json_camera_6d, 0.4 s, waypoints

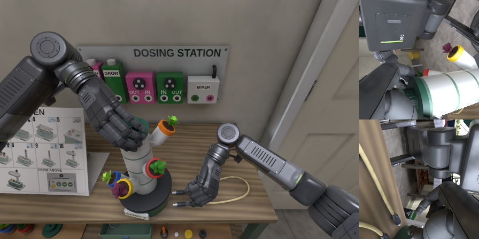R 28 236 500, -73 58 35, 10 61 -79, 12, tips 15 28 125, 15 66 125, 6 44 74, -10 40 66, -21 39 60. L -113 28 391, 64 45 62, -26 -63 73, 73, tips 23 -6 125, 23 -94 125, 6 -92 126, -12 -89 122, -28 -87 109. Base. Head 0 33. Camera 551, 0 -79 -61
{"right": {"position": [0.028, 0.236, 0.500], "rotation": [0.672, 0.543, 0.504, 0.102, 0.606, -0.789], "gripper": 0.012, "thumb": [0.015, 0.028, 0.125], "index": [0.015, 0.066, 0.125], "middle": [0.006, 0.044, 0.074], "ring": [-0.010, 0.040, 0.066], "little": [-0.021, 0.039, 0.060]}, "left": {"position": [-0.113, 0.028, 0.391], "rotation": [-0.720, 0.635, 0.281, -0.265, -0.625, 0.734], "gripper": 0.073, "thumb": [0.023, -0.006, 0.125], "index": [0.023, -0.094, 0.125], "middle": [0.006, -0.092, 0.126], "ring": [-0.012, -0.089, 0.122], "little": [-0.028, -0.087, 0.109]}, "base": [0.000, 0.000, 0.000], "head": [0.000, 0.577]}

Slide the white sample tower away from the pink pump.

{"right": {"position": [0.013, 0.270, 0.526], "rotation": [0.672, 0.547, 0.499, 0.095, 0.605, -0.790], "gripper": 0.012, "thumb": [0.015, 0.027, 0.125], "index": [0.015, 0.066, 0.125], "middle": [0.006, 0.044, 0.074], "ring": [-0.010, 0.041, 0.066], "little": [-0.021, 0.039, 0.060]}, "left": {"position": [-0.115, 0.027, 0.391], "rotation": [-0.722, 0.635, 0.274, -0.265, -0.620, 0.739], "gripper": 0.091, "thumb": [0.019, 0.007, 0.124], "index": [0.022, -0.105, 0.124], "middle": [0.004, -0.104, 0.125], "ring": [-0.012, -0.100, 0.121], "little": [-0.028, -0.099, 0.105]}, "base": [0.000, 0.000, 0.000], "head": [0.001, 0.574]}
